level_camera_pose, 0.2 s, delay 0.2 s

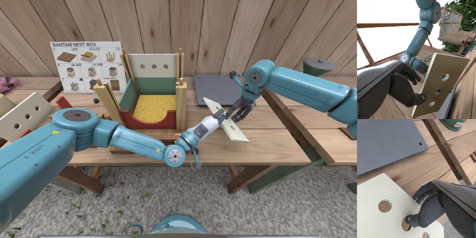R 240 411 375, -52 84 -17, 81 54 24, 40, tips 14 16 124, 24 71 126, 6 71 125. L 150 359 320, 54 39 75, -49 87 -10, 33, tips 15 -23 124, 24 -71 125, 7 -71 125. Base. Head 0 48. Camera 495, 0 74 67, 100 0 0
R560603344448584483581554524040t500500500i500500500m500500500 L537590330554539575451587490033t500500500i500500500m500500500 B500500500 E500500

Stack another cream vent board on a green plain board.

R560603344448584483581554524025t502523495i498488497m499489497 L541592334551539577451587489034
